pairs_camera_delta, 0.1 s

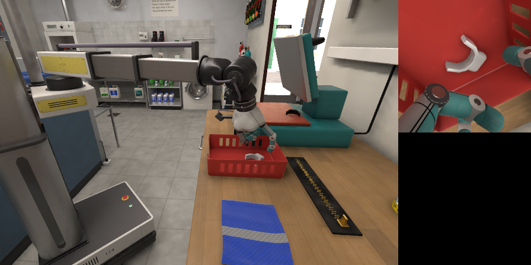R 172 46 615, 28 79 54, 81 -50 31, 73, tips 0 29 102, 46 26 147, -45 26 147. Camera 1247, -1 -91 -42

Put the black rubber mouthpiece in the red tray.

position x=+0 y=-15 z=-7 rotation rx=-0.2 ry=-0.1 rz=+0.3 grip=+1 thumb thumb_x=+0 thumb_y=+0 thumb_z=-1 index index_x=+0 index_y=+0 index_z=+0 middle middle_x=-1 middle_y=+0 middle_z=+0
